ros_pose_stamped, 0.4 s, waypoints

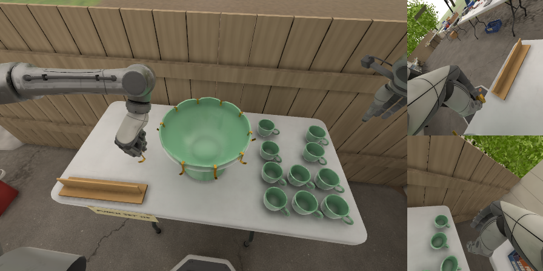R 584 -434 347, 2 1 -100, 63 -78 0, 34, tips 14 25 134, 25 76 136, 6 76 136, -11 77 131. L 445 252 234, 3 -14 -99, 90 -42 9, 1, tips 16 -37 134, 17 -60 135, 7 -48 68, -11 -46 60. Base. Head 7 50. Camera 132 9 727, 63 8 -77, 12 -99 0
right_pose: {position: {x: 0.5835, y: -0.4335, z: 0.3473}, orientation: {x: -0.942, y: -0.335, z: -0.010, w: 0.004}}
right_gripper: {position: 0.0344}
right_thumb: {thumb_x: 0.0144, thumb_y: 0.0253, thumb_z: 0.1340}
right_index: {index_x: 0.0252, index_y: 0.0756, index_z: 0.1355}
right_middle: {middle_x: 0.0065, middle_y: 0.0762, middle_z: 0.1356}
right_ring: {ring_x: -0.0114, ring_y: 0.0765, ring_z: 0.1315}
left_pose: {position: {x: 0.4454, y: 0.2522, z: 0.2339}, orientation: {x: 0.843, y: 0.533, z: -0.026, w: 0.067}}
left_gripper: {position: 0.0014}
left_thumb: {thumb_x: 0.0163, thumb_y: -0.0367, thumb_z: 0.1337}
left_index: {index_x: 0.0174, index_y: -0.0601, index_z: 0.1351}
left_middle: {middle_x: 0.0068, middle_y: -0.0484, middle_z: 0.0681}
left_ring: {ring_x: -0.0109, ring_y: -0.0463, ring_z: 0.0601}
base: {forward: 0.0000, left: 0.0000, turn_left: 0.000}
head: {pan: 0.119, tilt: 0.878}

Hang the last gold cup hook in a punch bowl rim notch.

right_pose: {position: {x: 0.5834, y: -0.4333, z: 0.3476}, orientation: {x: -0.942, y: -0.336, z: -0.004, w: 0.000}}
right_gripper: {position: 0.0352}
right_thumb: {thumb_x: 0.0146, thumb_y: 0.0247, thumb_z: 0.1341}
right_middle: {middle_x: 0.0062, middle_y: 0.0758, middle_z: 0.1358}
right_ring: {ring_x: -0.0114, ring_y: 0.0772, ring_z: 0.1314}
left_pose: {position: {x: 0.4704, y: 0.2092, z: 0.2646}, orientation: {x: 0.927, y: 0.374, z: -0.006, w: 0.033}}
left_gripper: {position: 0.0000}
left_thumb: {thumb_x: 0.0170, thumb_y: -0.0480, thumb_z: 0.1303}
left_index: {index_x: 0.0193, index_y: -0.0499, index_z: 0.1315}
left_middle: {middle_x: 0.0067, middle_y: -0.0484, middle_z: 0.0678}
left_ring: {ring_x: -0.0108, ring_y: -0.0457, ring_z: 0.0602}
base: {forward: -0.0001, left: -0.0005, turn_left: -0.001}
